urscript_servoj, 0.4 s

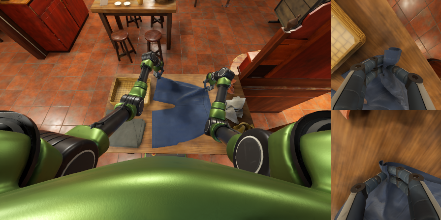R joints 17 21 83 29 -76 132, 632 -338 849, 0 0 -100, -86 -50 0, 0, tips 0 -5 145, 12 11 146, -12 11 146. L joints -11 40 57 25 -64 140, 732 51 875, 0 0 -100, 68 -73 0, 0, tips 0 7 144, 12 -7 146, -12 -6 146. Torso joints 625. Base. Head 0 66. Camera 95 -1 1608, 41 0 -91, 0 -100 0
servoj([0.3029, 0.3635, 1.4463, 0.5129, -1.3251, 2.3091]) # right
rq_move(255) # right
set_thumb([0.000, -0.005, 0.145]) # right
set_index([0.012, 0.011, 0.146]) # right
set_middle([-0.012, 0.011, 0.146]) # right
servoj([-0.1937, 0.6894, 0.9863, 0.4330, -1.1147, 2.4357]) # left
rq_move(255) # left
set_thumb([0.000, 0.007, 0.144]) # left
set_index([0.012, -0.007, 0.146]) # left
set_middle([-0.012, -0.006, 0.146]) # left
set_torso([0.625])
set_base([0.000, 0.000, 0.0000])
set_head([-0.0004, 1.1488])

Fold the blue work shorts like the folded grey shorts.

servoj([0.3205, 0.3067, 1.6138, 0.5097, -1.4316, 2.3503]) # right
set_thumb([0.000, 0.026, 0.122]) # right
set_index([0.012, -0.015, 0.133]) # right
set_middle([-0.012, -0.014, 0.133]) # right
servoj([-0.2023, 0.5627, 1.3561, 0.4385, -1.3723, 2.4752]) # left
set_thumb([0.000, -0.024, 0.123]) # left
set_index([0.012, 0.019, 0.131]) # left
set_middle([-0.012, 0.018, 0.133]) # left
set_base([0.000, 0.000, 0.0006])
set_head([0.0021, 1.1487])
